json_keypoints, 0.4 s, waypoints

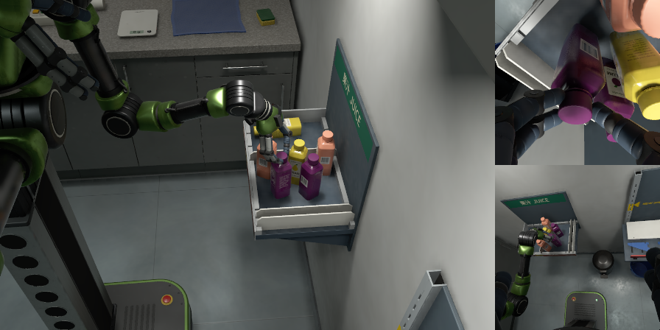R 218 -250 1704, 63 20 -75, 11 -98 -17, 126, tips 0 -75 146, 12 74 147, -12 74 147. L 580 108 1093, 29 -29 -91, 71 70 0, 23, tips 0 20 144, 12 -20 146, -12 -20 146. Base. Camera 400 -858 2090, 6 68 -73, 100 -9 0
{"right": {"points": [142.7, -274.0, 1793.6, 210.1, -178.1, 1716.2, 226.7, -321.1, 1691.3], "thumb": [0.0, -74.8, 145.6], "index": [11.5, 73.6, 146.7], "middle": [-11.5, 73.6, 146.7]}, "left": {"points": [544.5, 143.8, 1201.8, 595.1, 123.6, 1092.7, 564.4, 93.3, 1092.6], "thumb": [0.0, 20.0, 144.4], "index": [11.5, -20.2, 146.1], "middle": [-11.5, -20.3, 146.4]}, "base": [0.0, 0.0, 0.000]}

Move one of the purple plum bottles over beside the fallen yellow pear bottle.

{"right": {"points": [142.2, -274.2, 1793.6, 209.7, -178.2, 1716.3, 226.3, -321.2, 1691.4]}, "left": {"points": [544.1, 150.1, 1342.3, 593.6, 132.7, 1233.5, 581.1, 107.4, 1235.5], "thumb": [0.0, 4.1, 138.4], "index": [11.5, -5.7, 141.2], "middle": [-11.5, -5.5, 141.4]}}
